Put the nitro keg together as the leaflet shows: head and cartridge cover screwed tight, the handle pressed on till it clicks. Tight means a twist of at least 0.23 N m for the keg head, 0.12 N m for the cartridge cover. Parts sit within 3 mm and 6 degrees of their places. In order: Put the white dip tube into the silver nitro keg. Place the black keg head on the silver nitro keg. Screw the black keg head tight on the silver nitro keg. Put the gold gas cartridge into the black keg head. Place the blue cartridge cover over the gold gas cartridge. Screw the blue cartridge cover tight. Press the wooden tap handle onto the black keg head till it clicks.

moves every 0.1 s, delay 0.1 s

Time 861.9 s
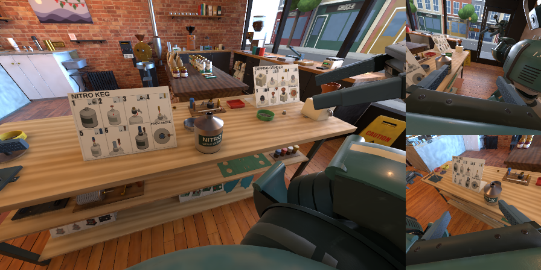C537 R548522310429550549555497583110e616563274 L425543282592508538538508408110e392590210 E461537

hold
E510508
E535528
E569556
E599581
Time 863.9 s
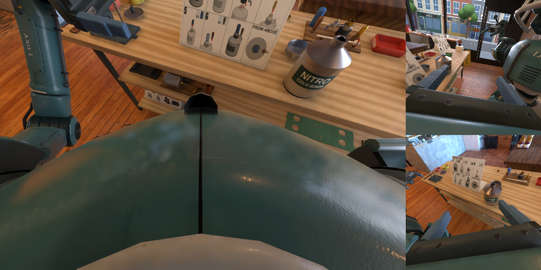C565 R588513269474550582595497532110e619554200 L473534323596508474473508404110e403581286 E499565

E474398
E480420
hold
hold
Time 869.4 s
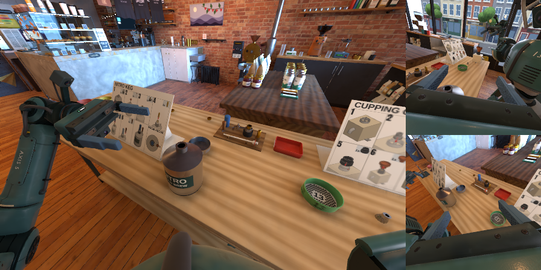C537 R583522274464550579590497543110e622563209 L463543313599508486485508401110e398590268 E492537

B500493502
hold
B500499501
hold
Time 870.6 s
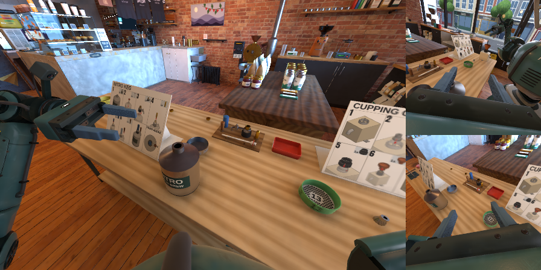C537 R590530287472555579594499535073e622563208 L457541313598517500499503400068e390586263 E492537

R523528547494511499466e508484507 L479493498496484511500
R520529547494511499500e511483514 L479492498496485511500
R512529548495506498500 L479492499496485511500
R503529548496500498500 L479492499496484510500
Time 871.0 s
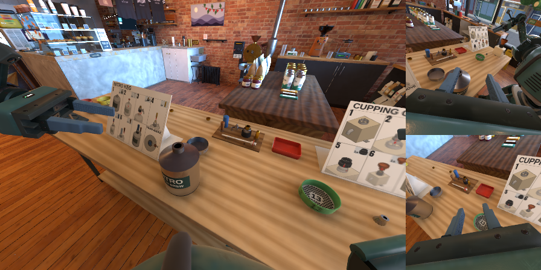C537 R599541306483562577598500521037e625557211 L449538312592533520522500402060e380577257 E492537

R494528546497492498500 L478492498496484510500
R486528545497485498500 L479493498496485510500
R479528544498481498500 L483494498497488509500
R475528544498480498500 L488496499498492506500
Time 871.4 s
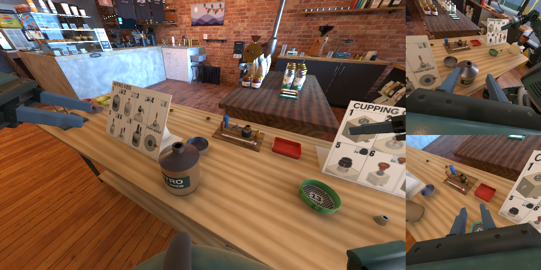C537 R597552325478566571595499530030e630550222 L440534311579548538543499410060e373567251 E492537

R473528544498480498500 L494498499499496503500
R472528544498480498500 L498500500
R472528543498481498500
R472527543498481498500
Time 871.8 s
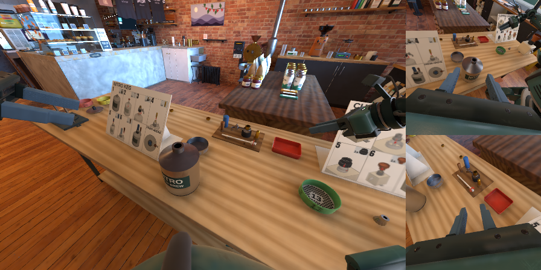C537 R586564343461570560583498556030e633544242 L436533311573553543550500414060e371563249 E492537

R472527543498480499500
R473528542498480499500
R475530540498481498500e481495558 Le500499500
R478532538498482498500
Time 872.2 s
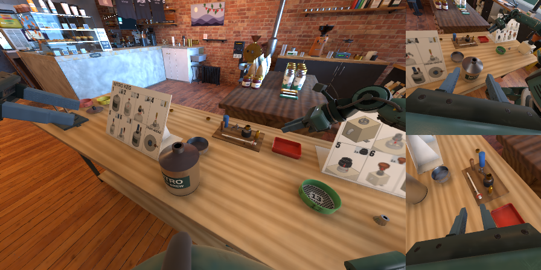C537 R575575360447572544564499577030e630542266 L436534311573553543550500413060e371563249 E492537

R483535537499487499500
R487541534499493499500
R491538527
R495530519
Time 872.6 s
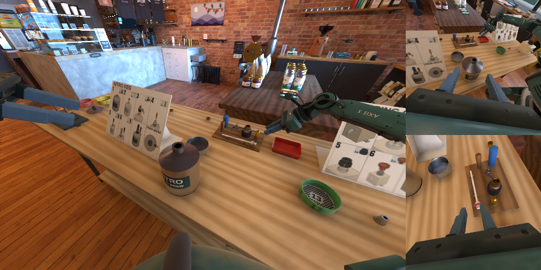C537 R567589375441574532548500588030e620543286 L436534311573553543550500413060e371563248 E492537

R498517510
R500506504
hold
hold
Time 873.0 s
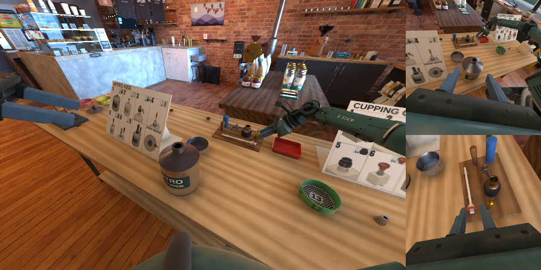C537 R566598380441574531547500588030e616546291 L436534311573553543550500413060e371563248 E492537

hold
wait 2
R497511497
R495523495
R495527495
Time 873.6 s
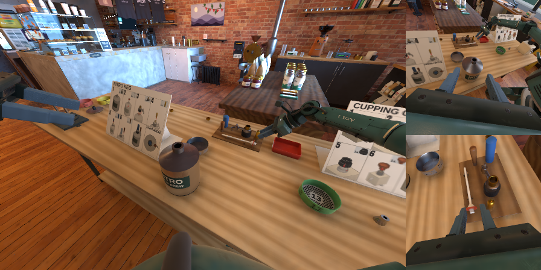C537 R565599380441574532548500588030e616546291 L436534311573553543550500413060e371563249 E492537

R497523497
R498520498
R499517499
R499510500
